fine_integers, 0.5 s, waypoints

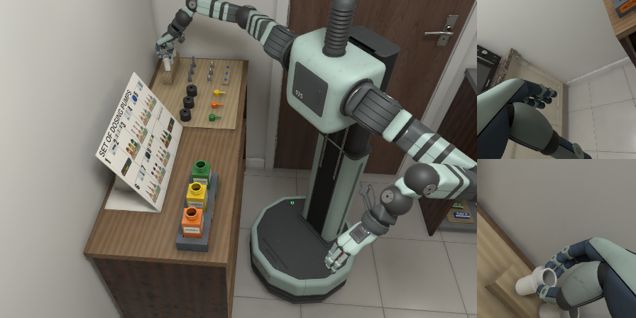R 281 -739 137, -1 0 -100, 80 -59 0, 20, tips 13 23 104, 20 55 106, 5 55 105, -8 34 52. L 341 417 193, 1 0 -100, -100 6 -1, 81, tips 13 10 103, 18 -89 104, 3 -89 105, -11 -90 102. Base. Camera 831 685 1067, -38 -57 -73, -84 55 0
28122,-73911,13696,28040,14166,-123,1966,1270,2304,10422,2030,5550,10569,519,5511,10486,-838,3368,5190,34064,41704,19316,-21495,22800,-68,8060,1262,1029,10332,1774,-8900,10427,334,-8949,10526,-1055,-9013,10209,0,0,0

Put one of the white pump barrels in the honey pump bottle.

28160,-73854,18056,28047,14181,-135,598,1266,2587,10324,1964,5246,10454,518,5356,10435,-838,3417,4992,34064,41707,19313,-21496,22801,-74,8060,1259,1027,10332,1776,-8898,10428,334,-8947,10526,-1057,-9014,10208,9,3,2
